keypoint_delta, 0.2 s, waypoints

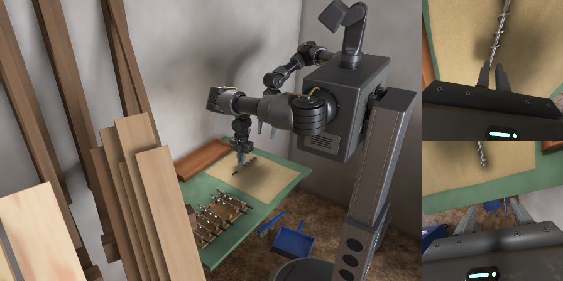R 252 853 1499, -14 98 -15, -74 0 67, 70. L 108 904 1328, -1 100 0, 76 0 -65, 13. Base. Camera 963, -2 51 86, 100 5 0

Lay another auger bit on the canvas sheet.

R500500499499499501499499501 L485477453502501496486500489 B500500500
